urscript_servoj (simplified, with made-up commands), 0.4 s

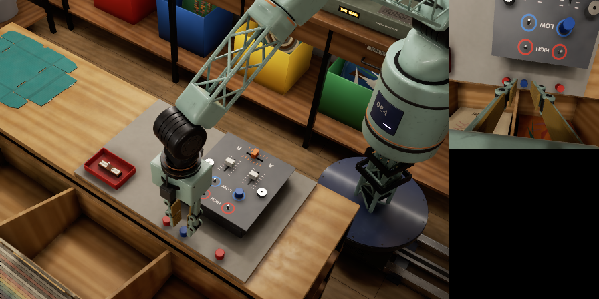R joints -7 54 77 0 49 -18, 961 115 66, 0 0 -100, -43 90 0, 40. Torso joints 166. Base. Camera 1253 761 1154, -35 -56 -75, -87 49 4
servoj([-0.1237, 0.9469, 1.3361, -0.0044, 0.8594, -0.3192])
rq_move(197)
set_torso([0.166])
set_base([0.000, 0.000, 0.0000])

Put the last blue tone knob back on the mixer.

servoj([-0.1238, 0.9705, 1.3414, -0.0048, 0.8289, -0.3188])
set_base([0.000, 0.000, 0.0002])
